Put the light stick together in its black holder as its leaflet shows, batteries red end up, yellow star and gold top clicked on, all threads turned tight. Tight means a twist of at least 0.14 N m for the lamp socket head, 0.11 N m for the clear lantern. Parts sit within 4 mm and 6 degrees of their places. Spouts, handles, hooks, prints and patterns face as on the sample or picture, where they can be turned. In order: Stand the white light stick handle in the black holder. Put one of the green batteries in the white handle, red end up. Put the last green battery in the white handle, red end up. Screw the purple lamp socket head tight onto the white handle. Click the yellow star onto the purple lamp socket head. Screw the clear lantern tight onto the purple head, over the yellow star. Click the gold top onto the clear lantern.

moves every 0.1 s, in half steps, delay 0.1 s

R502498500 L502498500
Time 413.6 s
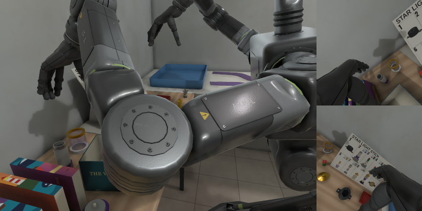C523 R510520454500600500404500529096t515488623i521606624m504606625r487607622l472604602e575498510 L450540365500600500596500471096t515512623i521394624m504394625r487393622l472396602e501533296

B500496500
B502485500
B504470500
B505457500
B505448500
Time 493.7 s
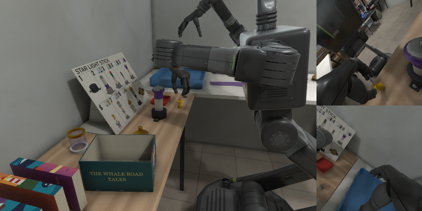C523 R550520551500600500404500529096t515488623i521606624m504606625r487607622l472604602e627523566 L529582480500600500422500563029t515476624i524431625m506431626r490460566l479461560e513526423

L502520498500496500500
L500532496
L500540496500498500500e502540502
L500540498e504542502
L502530498
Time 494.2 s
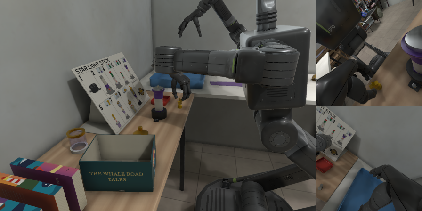C523 R550520551500600500404500529096t515488623i521606624m504606625r487607622l472604602e627523566 L529589480500600500421501561029t515476624i524431625m506431626r490460566l479461560e512531423

L502516498
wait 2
Lt500499500i500502500m500503499
Lt500495500i500505500m500506499
Li500505500
Lt500496500i500506500m500505500
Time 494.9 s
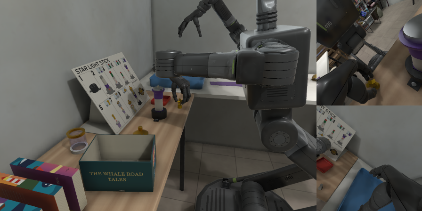C523 R550520551500600500404500529096t515488623i521606624m504606625r487607622l472604602e627523566 L529593480500600500421500561025t515474624i524434626m506434625r490460566l479461560e513535423

Lt500496500i500506500m500504500
Lt500496500i500506500m500504500
Lt500496500i500506500m500504500
Lt500496500i500506500m500504500
Lt500501500i500503500m500505500
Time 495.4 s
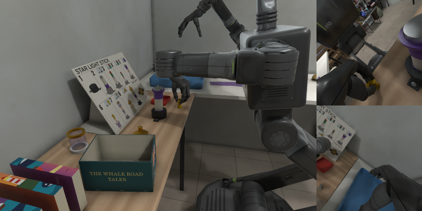C523 R550520551500600500404500529096t515488623i521606624m504606625r487607622l472604602e627523566 L529593480500600500421500561011t515468624i524443626m506441625r490460566l479461560e513535423

Lt500496499i499503499m500501500
Lt501487496i498506497m499503498r500500498l500500498
Lt502478493i498509496m499506496r500500497l501500497
Lt503478492i498510496m499509495r500500497
Lt503479492i497511495m500510495r500500497l501499497
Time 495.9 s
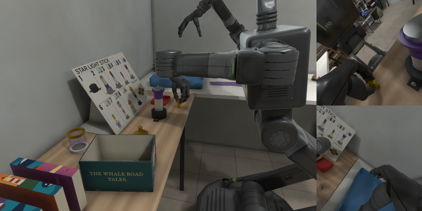C523 R550520551500600500404500529096t515488623i521606624m504606625r487607622l472604602e627523566 L529593480500600500421500561007t515466624i524445626m506443625r490460564l479461558e513535423

L502494498r500500497
L502482498r500500497l500500498
L500468498i498512496r500500497l500500498
L500446498
L500424496r500499498l500499498e500458502
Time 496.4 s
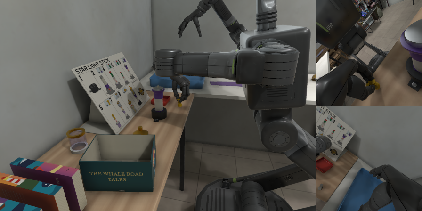C523 R550520551500600500404500529096t515488623i521606624m504606625r487607622l472604602e627523566 L529590480500600500421500561006t515465624i523444626m507443625r490460559l479460554e513533423

L496406492500498500500e498446496
L489396485500494500500e496442492
L475392475500490500500r499499499l500499499e493432478
L462398464500484498500e489434466
L450414454498478498500e486450453
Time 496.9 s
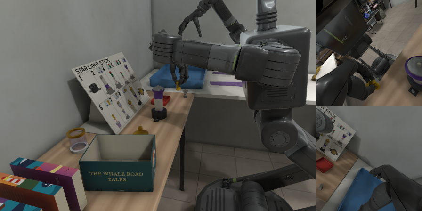C523 R550520551500600500404500529096t515488623i521606624m504606625r487607622l472604602e627523566 L526565477500600500419500558006t515466624i524445626m507443625r490459557l478459552e511519419

L438426443498474498500r500499499l500499499e482462445
L431436437498472498500e485462441
L429446437498472498500e492454444
L438470443498476498500e494468452
L452500454498480498500e490496462
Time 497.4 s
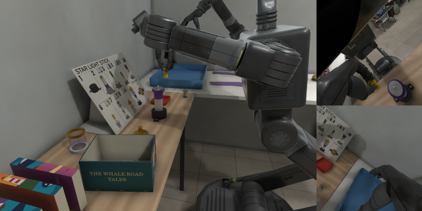C523 R550520551500600500404500529096t515488623i521606624m504606625r487607622l472604602e627522566 L509546463502600499407503538006t515466624i524445626m507443625r490458556l478458551e507506404

L471522473500488498500e489512477
L489532487
L500522496
L502506498500500502500
L502498498
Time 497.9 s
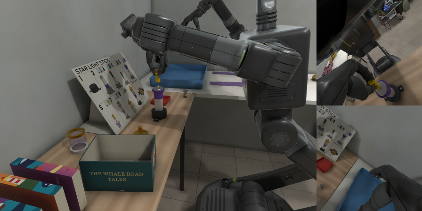C523 R550520551500600500404500529096t515488623i521606624m504606625r487607622l472604602e627523566 L502551457504600499404504529006t515466624i524445626m507443625r490458556l478458551e505508398

hold
hold
L502502498498498500500
L502504498498494500500
L504506498498492500500
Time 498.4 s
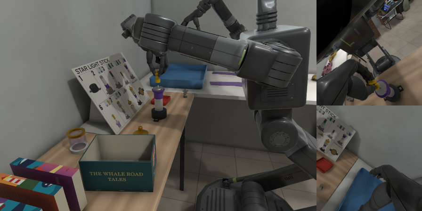C523 R550520551500600500404500529096t515488623i521606624m504606625r487607622l472604602e627523566 L502551457503600498404504527006t515466624i524445626m507443625r490458556l478458551e505508398

L504506496496492502500
L502510496498494502500
L500512498500496500500
L502512498
L502512498
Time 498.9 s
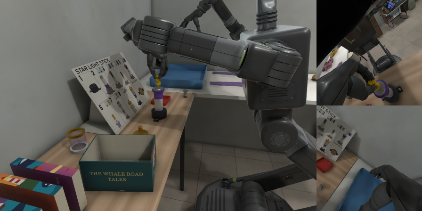C523 R550520551500600500404500529096t515488623i521606624m504606625r487607622l472604602e627523566 L503554457503600497403504522006t515466624i524445626m507443625r490458556l478458551e504509397

L502512498
L502512498
L500508498
hold
hold
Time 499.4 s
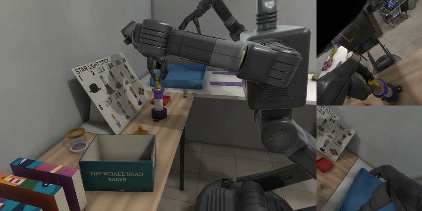C523 R550520551500600500404500529096t515488623i521606624m504606625r487607622l472604602e627523566 L503557457503600497403504522006t515465624i524445626m507443625r490458556l478458551e504511397

L502506498
L502510496
L502514496
L500518498e500502504
L500522498
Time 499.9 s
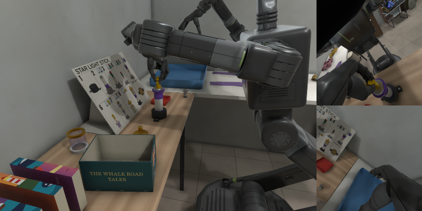C523 R550520551500600500404500529096t515488623i521606624m504606625r487607622l472604602e627523566 L503558457503600497403504522006t515466624i524445626m507444624r490458556l478458551e504511396

L500524498
L500524498
hold
L500514498
L498504498
L500496498
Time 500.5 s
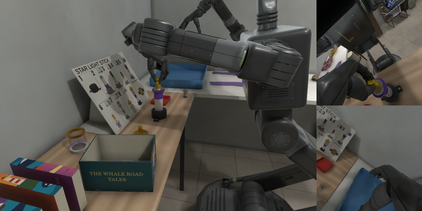C523 R550520551500600500404500529096t515488623i521606624m504606625r487607622l472604602e627523566 L503558457503600497403504522006t515466624i524445626m507444624r490458556l478458551e504511397

L500488498
L502488496
hold
hold
hold
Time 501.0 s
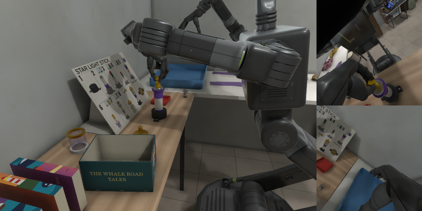C523 R550520551500600500404500529096t515488623i521606624m504606625r487607622l472604602e627523566 L503557457503600497403504522007t515466624i524445626m507444624r490458556l478458551e504510396

hold
L500502498
L502506498t502484495i498509497m499507497r500499500
Lt500494499i499503499m500502499r500499500
L502498498500498500500t500501500i500499500m500499500r500501500
L500498498t500501500r500501500
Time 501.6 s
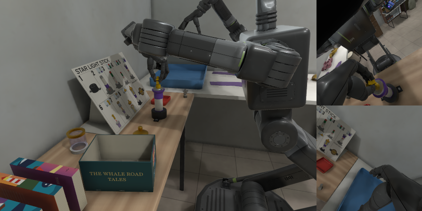C523 R550520551500600500404500529096t515488623i521606624m504606625r487607622l472604602e627523566 L503557457503600497403504522007t515467624i524445626m507444624r490457556l478458551e504511396

L500498498500498500500t500501500i500498500m500498500
L500496496t500502500i500498500m500498500
L502492496500498500500
L502482498t500507499i500490499m500493500r500501502l500501501
L502468498t500511500i500485500m500487501r500501506l501503503
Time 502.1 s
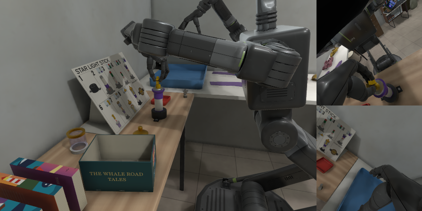C523 R550520551500600500404500529096t515488623i521606624m504606625r487607622l472604602e627523566 L503557457504600497402504520013t515470624i524442626m507441625r490458556l478458551e504511396

L502446496500498502500t500516500i500482499m500483500r500501506l501502506e510468504
L500434490500494502500t500517500i500482499m499482500l500500504e510462498
L501448474500482500500t500518500i500483500m499483500r500500502l500501503e501474470
L500478460500468500500t500515500i500485500m500485500r500500502l501501503e493486442
L498496452500462502500t500507500m500491500r500500502
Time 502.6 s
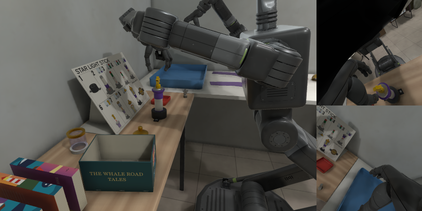C523 R550520551500600500404500529096t515488623i521606624m504606625r487607622l472604602e627523566 L503545455503600497401503514061t515492624i524416625m506416625r490459563l478460556e505504393

L498502452500462502500r500500502
L498504452500462500500r500500502l500500501
L500504454500462500500
L500504454500464502500e509496426
L498504454500464502500e513494425
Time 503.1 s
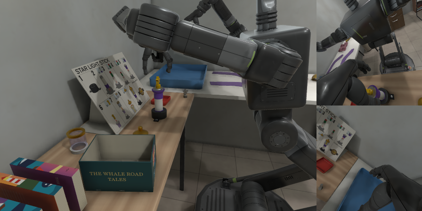C523 R550520551500600500404500529096t515488623i521606624m504606625r487607622l472604602e627523566 L502545443503600497402502479076t515499624i524407625m506407625r490460566l479461559e504503372

L498504452500464502500e515498427
L498504452500462502500e517500429
L498504452500462500500e521502429
Re506496498 L498502452500462500500e527500433
L498506454500464502500
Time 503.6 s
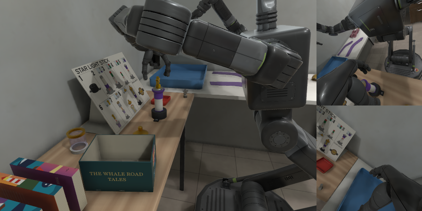C523 R550520551500600500404500529096t515488623i521606624m504606625r487607622l472604602e627523566 L501547431502600498415501447076t515499624i524407625m506407625r490460566l479461559e508503352

L496502456500464502500
L488506455500462500500
L478504457500462502500
L468504461500464502500
L460504464500464502500e524506463
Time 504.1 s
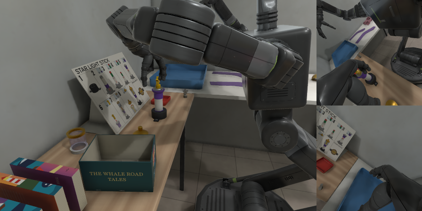C523 R550520551500600500404500529096t515488623i521606624m504606625r487607622l472604602e628522566 L498548419502600498439500421076t515499624i524407625m506407625r490460566l479461559e516505336

L449504468500462502500e519502473
L441502471500462502500e513502483
L433504473500464500500e509502488
L429504475500464500500
L427504475500464502500
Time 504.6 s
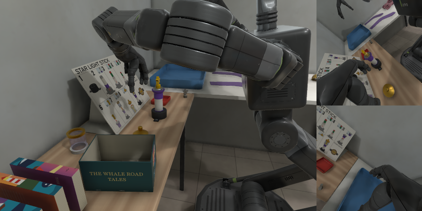C523 R550520551500600500404500529096t515488623i521606624m504606625r487607622l472604602e628523566 L484550411502600499469499405076t515499624i524407625m506407625r490460566l479461559e520506330

L425504475500464502500
L425504475500464502500
L427504477500464502500e496498508
L427504475500462502500e498494508
L427502475500464502500e491496514
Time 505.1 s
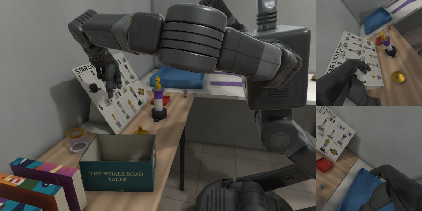C523 R550520551500600500404500529096t515488623i521606624m504606625r487607622l472604602e628523566 L464552405502600499503499400076t515499624i524407625m506407625r490460566l479461559e518507331

L427504475500464502500e489500516
L427506477500464502500e487500519
L425512475500462502500e485502521
L427520477500464502500e485504523
L439548479500468502500e483516519
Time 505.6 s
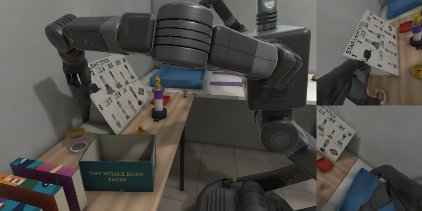C523 R550520551500600500404500529096t515488623i521606624m504606625r487607622l472604602e628522566 L443553399501600500536499407076t515499624i524407625m506407625r490460566l479461559e515507336

L447570482500472502500e481530517
L465580486500482502500e488534507
L482576491500490502500e492532502
L494560496e492524504
L500538498
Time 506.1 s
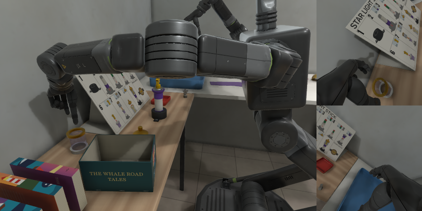C523 R549520551500600500404500529096t515488623i521606624m504606625r487607622l472604602e628522566 L431571395501600500555500416076t515499624i524407625m506407625r490460566l479461559e511513340

L502514500
hold
hold
L502498500
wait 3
L502498500
hold
hold
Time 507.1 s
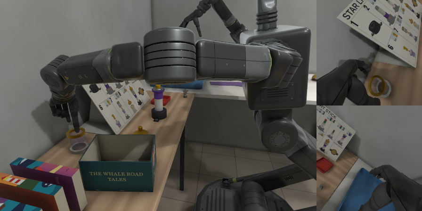C523 R550520551500600500404500529096t515488623i521606624m504606625r487607622l472604602e628522566 L431576395500600500555500417076t515499624i524407625m506407625r490460566l479461559e510516340

hold
L502506500
L500516500
L500526500
L500530500
L502528498
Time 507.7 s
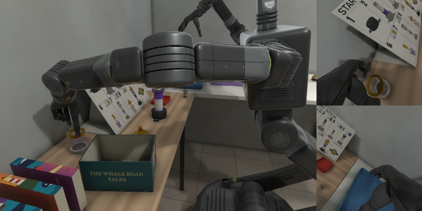C523 R550520551500600500404500529096t515488623i521606624m504606625r487607622l472604602e628522566 L431581395500600500555500417076t515499624i524407625m506407625r490460566l479461559e510517340

L502520498
L502510498
hold
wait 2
Lt500494500i500506500m500505500
hold
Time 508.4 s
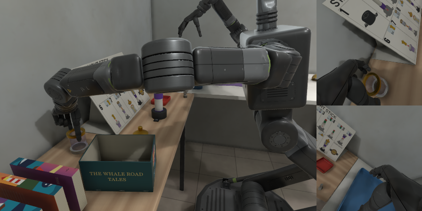C523 R550520551500600500404500529096t515488623i521606624m504606625r487607622l472604602e628522566 L431585395500600500555500417076t515499624i524407625m506408625r490460566l479461559e509520340

Lt500495500i500506500m500505500
Lt500495500i500506500m500505500
Lt500495500i500506500m500505500
Lt500495500i500505500m500505500
Lt500495500i500505500m500505500
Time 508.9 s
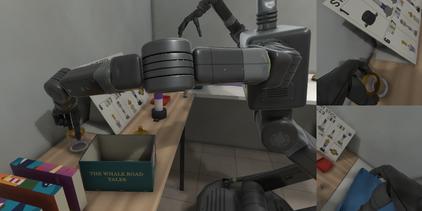C523 R550520551500600500404500529096t515488623i521606624m504606625r487607622l472604602e628522566 L431585395500600500555500417058t515490624i524418625m506417625r490460566l479461559e509520340

Lt500501500i500500501m500505500
Lt501494500i500502500m500502500r500500499
Lt501486499i499506499m500504499r500500497l500500498
Lt501480498i499508499m500506499l501500497
Lt501482498i499508499m500507498r500500497
Lt501482498i499510499m500509498r500500497l501499497
L502494500r500500497
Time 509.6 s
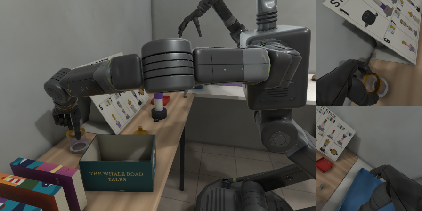C523 R550520551500600500404500529096t515488623i521606624m504606625r487607622l472604602e628522566 L431585395500600500555500417054t515488624i524419625m506418625r490460563l479461557e509520340

L502486500r500500497l500500498
L500474500r500500497l500500498
L500458498
L502436498r500499498l500499498e506468500
L502416498e508462500
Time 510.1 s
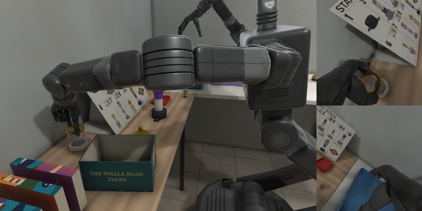C523 R550520551500600500404500529096t515488623i521606624m504606625r487607622l472604602e628522566 L430580395500600500555500417054t515488624i524419625m506419625r490460559l479460553e510518340

L502402500e506458506
L508394504500498500500r499499499l500499499e512456505
L515388513500496500500e516446505
L531402523500494500500
L544410538500490500500r500499499
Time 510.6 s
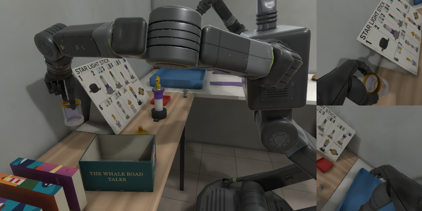C523 R550520551500600500404500529096t515488623i521606624m504606625r487607622l472604602e628523566 L432555396500600500556500417054t515488624i524419625m506419625r490458557l478459551e513506340

L558430549500484500500
L570446557500482500500
L577462563500480500500
L579470567502480498500e522462501
L581474570502478498500e516470505
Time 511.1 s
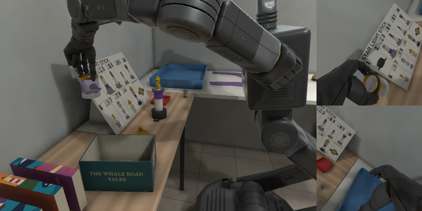C523 R550520551500600500404500529096t515488623i521606624m504606625r487607622l472604602e628522566 L447538410500600500567500426054t515488624i524419625m506419625r490457556l478459551e520493338

L581478568500478500500e513468513
L583478570500478500500t500482497e511466521
L581476568500480498500e507466530
L581476568500480498500
L579476568500478500500e508458546
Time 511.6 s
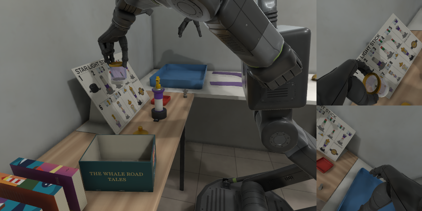C523 R550520551500600500404500529096t515488623i521606624m504606625r487607622l472604602e628522566 L469532429500600500580500440054t514488624i524419625m506419625r490457556l478459551e523484343

L581476568502478500500e506464552
L581478566502478498500e511458561
L579478566500478498500
L579476568500480500500e517458575
L571492559500482500500e505478566
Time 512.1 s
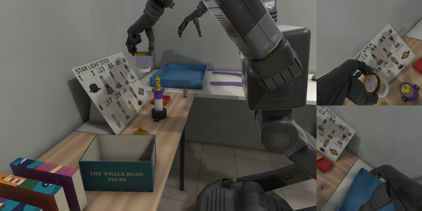C523 R550520551500600500404500529096t515488623i521606624m504606625r487607622l472604602e628522566 L490526447500600500591500458054t514488624i524419625m506419625r490457556l478459551e526472358

L554518542502486498500
L531536523502492498500
L512536509
L502524498
L500510496500500500500
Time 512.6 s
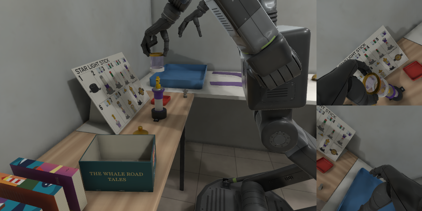C523 R550520551500600500404500529096t515488623i521606624m504606625r487607622l472604602e627522566 L502531458500600500594500467054t514488624i524419625m506419625r490457556l478459551e527469370

L502500498
hold
hold
L502506496
L502518496500498500500
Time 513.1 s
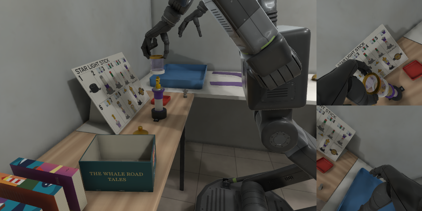C523 R550520551500600500404500529096t515488623i521606624m504606625r487607622l472604602e627522566 L502533458500600500594500467054t514488624i524419625m506419625r490457556l478459551e526470370

L502532496
L502540498
L500544498e491506512
L500542498
L502534496
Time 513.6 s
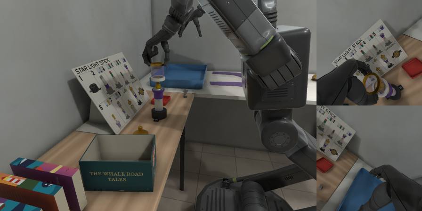C523 R550520551500600500404500529096t515488623i521606624m504606625r487607622l472604602e628522566 L502542457500600500595500468054t514488624i524419625m506419625r490457556l478459551e524471372

L502528496
Lt502482498
L502502498
hold
hold
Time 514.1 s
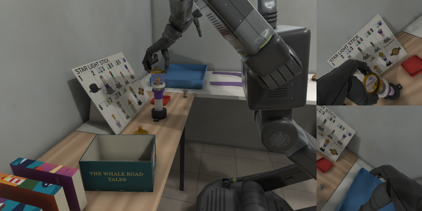C523 R550520551500600500404500529096t515488623i521606624m504606625r487607622l472604602e628522566 L502548457500600500595500468054t515488624i524419625m506419625r490457556l478459551e522473374

L500498498
hold
L498498496
hold
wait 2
L500504498
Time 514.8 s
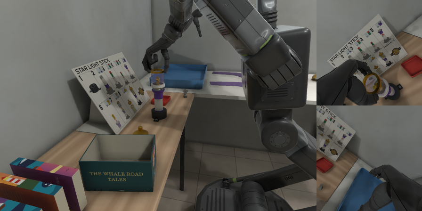C523 R550520551500600500404500529096t515488623i521606624m504606625r487607622l472604602e628522566 L502548457500600500595500468054t515488624i524419625m506419625r490457556l478459551e522473373

L502508496
L502510496
L502508498
L500506498
hold
